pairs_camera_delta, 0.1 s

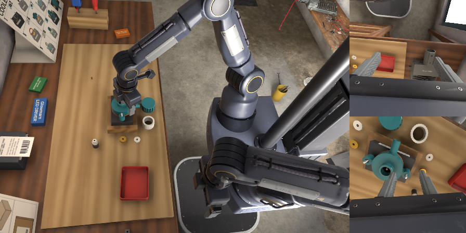R -174 -36 1013, -13 52 84, 57 73 -37, 46. L 80 200 734, -12 52 84, 12 85 -51, 110. Base. Camera 1013, 12 -52 -84

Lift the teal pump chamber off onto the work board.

R: position x=-25 y=-40 z=+10 rotation rx=-3.0 ry=+12.8 rz=+20.6 | L: position x=+0 y=+0 z=+0 rotation rx=-0.1 ry=+0.0 rz=+0.0 | base forward=+0 left=+0 turn_left=+0.0
